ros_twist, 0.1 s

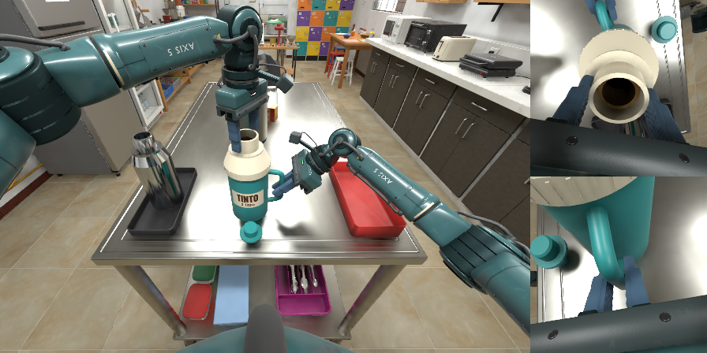R 540 -33 977, 1 71 -70, 100 -2 0, 14. L 540 44 1132, 0 1 -100, -86 51 0, 58. Base. Head 0 40. Camera 114 0 1383, 76 0 -64, 0 -100 0

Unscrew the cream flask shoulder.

right_twist: {linear: {x: 0.000, y: 0.000, z: 0.000}, angular: {x: 0.00, y: 0.00, z: 0.00}}
right_gripper: {position: 0.007}
left_twist: {linear: {x: 0.000, y: -0.007, z: 0.004}, angular: {x: 0.01, y: 0.03, z: 2.13}}
left_gripper: {position: 0.047}
cmd_vel: {linear: {x: 0.000, y: 0.000}, angular: {z: 0.00}}
head: {pan: 0.00, tilt: 0.00}
